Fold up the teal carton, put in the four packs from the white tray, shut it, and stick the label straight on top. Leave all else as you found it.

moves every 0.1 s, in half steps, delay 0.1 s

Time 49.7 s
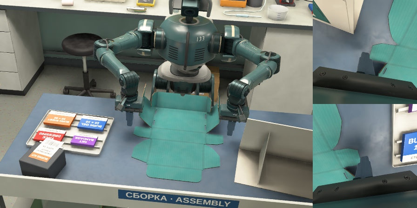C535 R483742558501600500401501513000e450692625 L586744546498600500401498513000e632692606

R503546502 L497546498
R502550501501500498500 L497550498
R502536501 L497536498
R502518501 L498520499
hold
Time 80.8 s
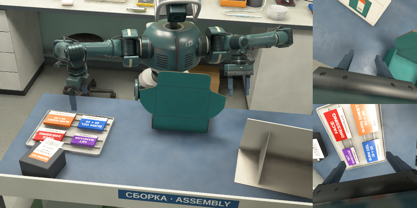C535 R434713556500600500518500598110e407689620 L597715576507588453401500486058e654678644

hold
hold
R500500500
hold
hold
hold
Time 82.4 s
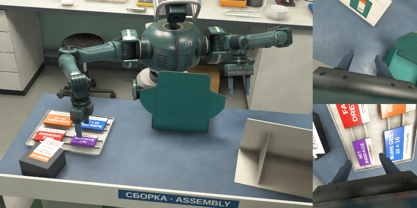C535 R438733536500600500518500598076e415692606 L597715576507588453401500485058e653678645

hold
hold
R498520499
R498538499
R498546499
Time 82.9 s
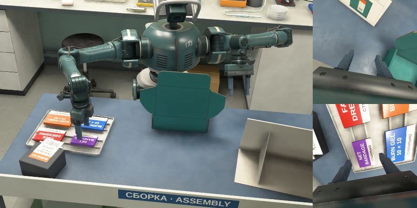C535 R438736536500600500517500599076e415693606 L597715576507588453401500485058e653678645

R500540500
R500536500
R500528500
R500518500e498500503
Re500496500
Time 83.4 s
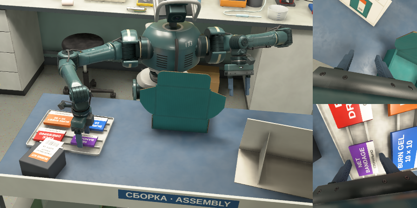C535 R438746536500600500517500599076e414696606 L597715576507588453401500485058e653678645

hold
R500500500500500500497
hold
R500500500500500500497
hold
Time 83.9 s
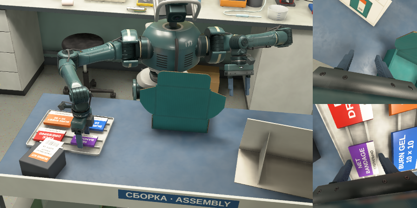C535 R438746536500600500517500599070e414696606 L597715576507588453401500485058e653678645

R500500500500500500497
hold
R500500500500500500497
hold
R500500500500500500497
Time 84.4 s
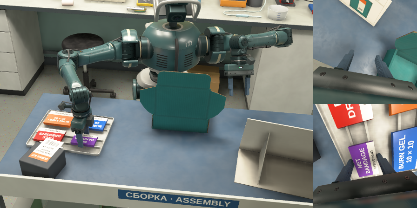C535 R438746536500600500517500599064e414696606 L597715576507588453401500485058e653678645

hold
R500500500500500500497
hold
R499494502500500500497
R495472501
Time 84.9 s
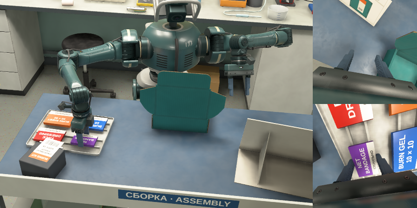C535 R438746536500600500517500599059e414696606 L597715576507588453401500485058e653678645

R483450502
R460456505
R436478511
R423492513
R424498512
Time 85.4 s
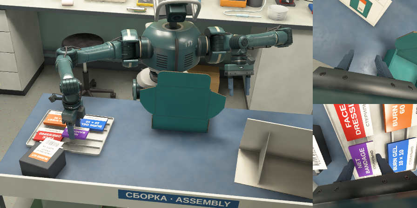C535 R428738538500600500517500599059e412694609 L597715576507588453401500485058e653678645

R427500511
R428502512
R436502511
R444500509
R455500506
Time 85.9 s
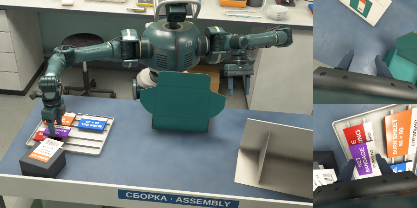C535 R409738541501600500517500599059e408696614 L597715576507588453401500485058e653678645

R465500505
R479500504
hold
hold
hold
hold
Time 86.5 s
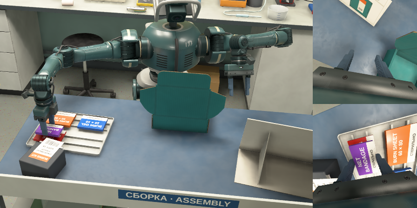C535 R403738542500600500517500599059e407696615 L597715576507588453401500485058e653678645

R500514500
R498526499
R497528501
R500520500500500500532
R500510500
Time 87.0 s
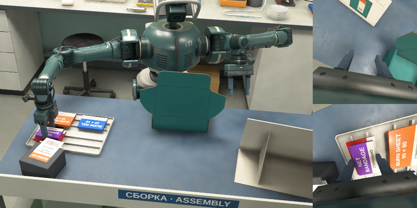C535 R403742542500600500517500599059e407697616 L597715576507588453401500485058e653678645

hold
hold
hold
hold
R500502500
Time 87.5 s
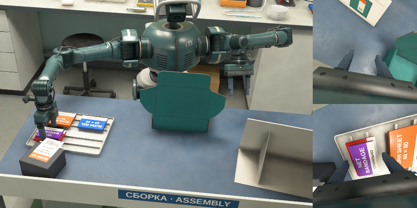C535 R403743542500600500517500599091e407698616 L597715576507588453401500485058e653678645

R500512500
R500520500
R500516500
hold
hold
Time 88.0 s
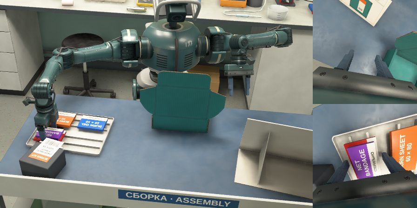C535 R403746542500600500517500599091e406698616 L597715576507588453401500485058e653678645

R500500500500500500497
hold
R500500500500500500497
hold
R500500500500500500497
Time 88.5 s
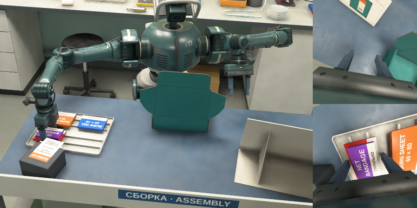C535 R403746542500600500517500599085e406698616 L597715576507588453401500485058e653678645

hold
R500500500500500500497
hold
R500500500500500500497
hold
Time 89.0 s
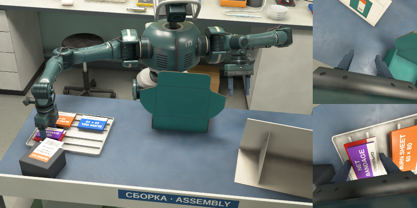C535 R403746542500600500517500599076e406698616 L597715576507588453401500485058e653678645

R500500500500500500497
hold
R502496501
R507472504500500500497
R518448508e499482506
R539454520e493482517
R560476532
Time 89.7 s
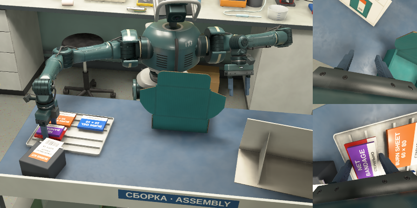C535 R405741543500600500517500599074e406697617 L597715576507588453401500485058e653678645

R569494540
R574498540
R574500540
R572500539
R567500536
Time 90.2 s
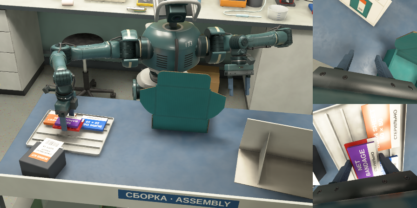C535 R422738552499600500517500599073e403697623 L597715576507588453401500485058e653678645

R563500534
R556500530
R549500526
R541500521
R532500516
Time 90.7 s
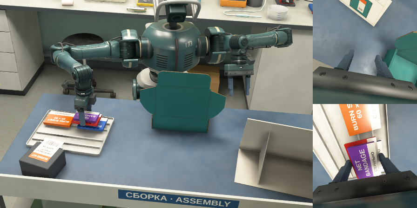C535 R438738561499600500517500599073e402698625 L597715576507588453401500485058e653678645

R517500510
R505500503501498498500
hold
hold
R500512500
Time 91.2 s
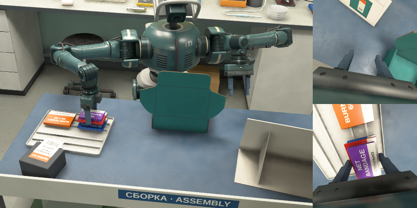C535 R443738563500600500516500599073e402698624 L597715576507588453401500485058e653678645

R500526500
R499530502
R500522500500500500522
R500512500
hold
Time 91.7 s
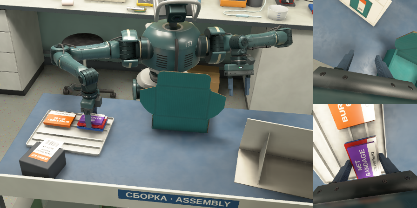C535 R443743563500600501516499599077e402699625 L597715576507588453401500485058e653678645

hold
hold
hold
R500502500
R500510500
R500516500
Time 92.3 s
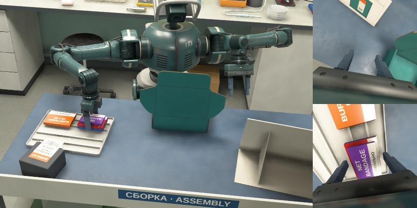C535 R443744563500600500516500599095e402699625 L597715576507588453401500485058e653678645

R499512502
hold
hold
R501500498500500500497
hold
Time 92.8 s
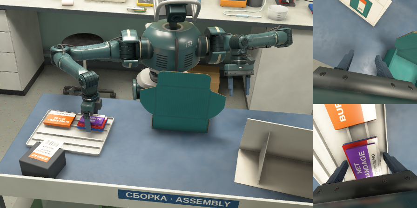C535 R443746563500600501516499599095e402700625 L597715576507588453401500485058e653678645

R500500500500500500497
hold
R500500500500500500497
hold
R500500500500500500497
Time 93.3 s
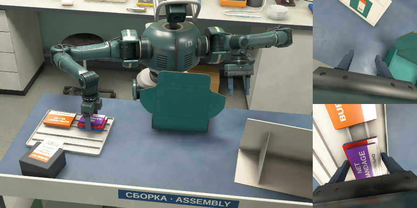C535 R443746563500600501516499599087e402700625 L597715576507588453401500485058e653678645

hold
R500500500500500500497
hold
R500500500500500500497
hold
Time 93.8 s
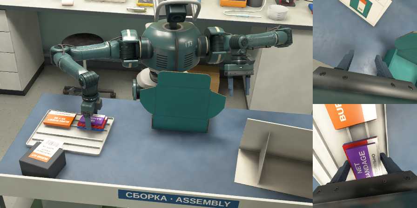C535 R443746563500600501516499599079e402700625 L597715576507588453401500485058e653678645

R500500500500500500497
hold
R500496500
R495472501
R483450502
R459454507
R437474510
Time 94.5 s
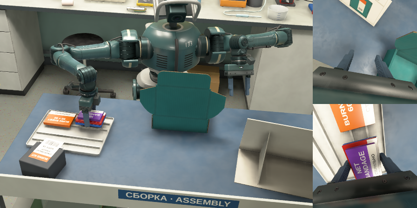C535 R440739564500600500516500599079e402699626 L597715576507588453401500485058e653678645

R423490513
R421496512
R424498512
R428500512
R436500511
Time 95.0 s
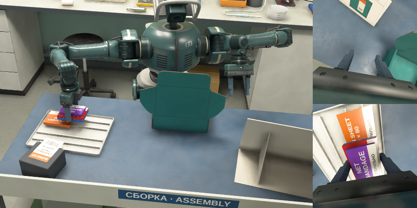C535 R420737567500600501516499599079e398702635 L597715576507588453401500485058e653678645

R444500509
R455498506
R465498505
R480498502
hold
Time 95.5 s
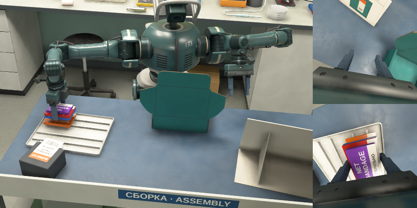C535 R408737569500600501516499599079e397703640 L597715576507588453401500485058e653678645

hold
hold
hold
R500514500
R499526502
R498528503
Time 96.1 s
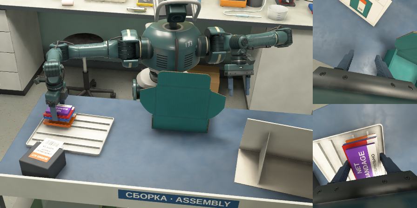C535 R407739569500600501516499599079e397703640 L597715576507588453401500485058e653678645

R499520502500502500522
R500510500
hold
hold
R500502500
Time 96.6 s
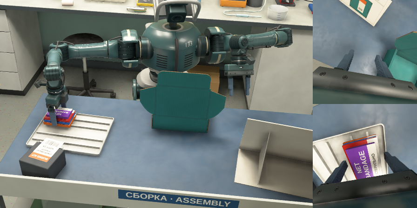C535 R407743569500600501517499599101e396704642 L597715576507588453401500485058e653678645

R500512500
R500520500
R499514502
hold
R500500500
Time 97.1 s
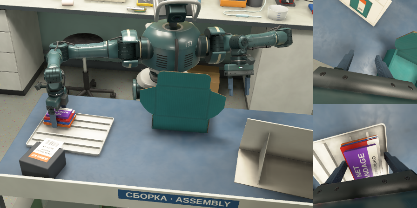C535 R407746569500600501517499599101e396704642 L597715576507588453401500485058e653678645

R501500498498500499497
hold
R500500500500500500497
hold
R500500500500500500497
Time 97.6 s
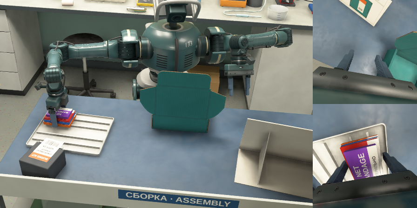C535 R407746569500600500517500599095e396704642 L597715576507588453401500485058e653678645

hold
R500500500500500500497
hold
R500500500500500500497
hold
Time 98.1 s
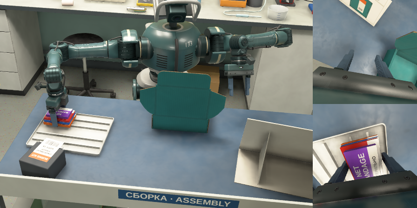C535 R407746569500600500517500599086e396704642 L597715576507588453401500485058e653678645

R500500500500500500497
hold
R500498500500500500497
R500486500
R500466500
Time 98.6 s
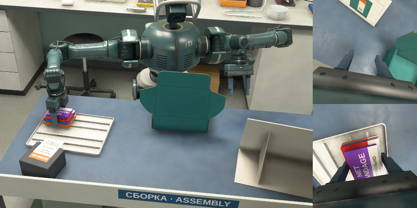C535 R407746569500600500517500599084e396704642 L597715576507588453401500485058e653678645

R501440498500496500500
R505422496500494500500
R519416490500492500500
R539424481500492500500
R562446469500492500500e517468450 Le500500500
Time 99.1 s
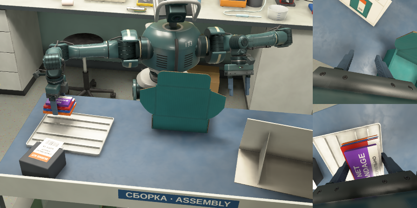C535 R410728568501600500512500599083e397702638 L597715576507588453401500485058e653678645

R580468461500494500500
R590480457499494502500
R593488455500492500500
R593486455500492500500
R593486455500492500500
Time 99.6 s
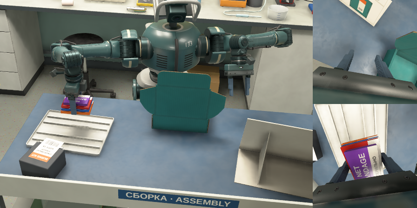C535 R432721557500600500505500600083e403694623 L597715576507588453401500485058e653678645

R596484454500492500500e548468437
R594484457500494500500e549470443
R592484477498494499500e543478453
R591486502498492499500e535480467
R575488539
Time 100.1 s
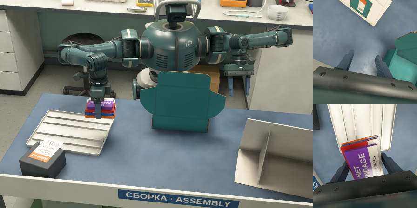C535 R457717548500600500499500600083e416687607 L597715576507588453401500485058e653678645

R558488568
R543490582
R540492583501500498500
R536494581
R535492576
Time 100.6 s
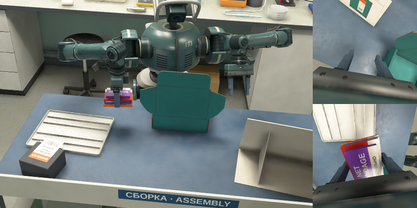C535 R472715566500600500497500600083e415685608 L597715576507588453401500485058e653678645

R532492572
R529494565
R526494559e498486508
R525494553
R523494548
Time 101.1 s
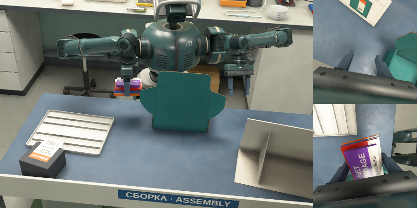C535 R480713583500600500497500600083e414683610 L597715576507588453401500485058e653678645

R520496542
R516496532
R511498525
R505498515
hold
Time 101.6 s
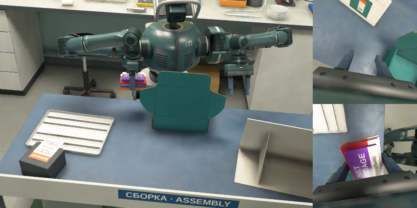C535 R484713592500600500497500600083e415681610 L597715576507588453401500485058e653678645

hold
hold
B498502497
B494508488
R502498501 B488516476
B482524465
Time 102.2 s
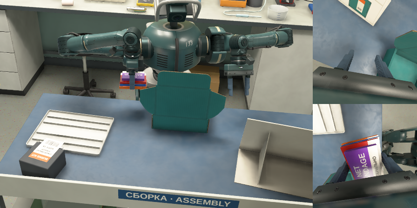C535 R484713595500600500500500600083e415681613 L596715576506588453401500488058e654678644

B478530458
B477533454
B477532455
B479528459
B483522467
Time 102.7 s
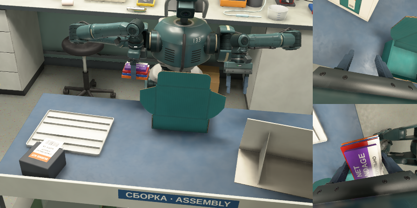C535 R487713617500600500515500599083e421681643 L595715580498588453400500503058e661678638

B489515477
B495507489
hold
hold
hold
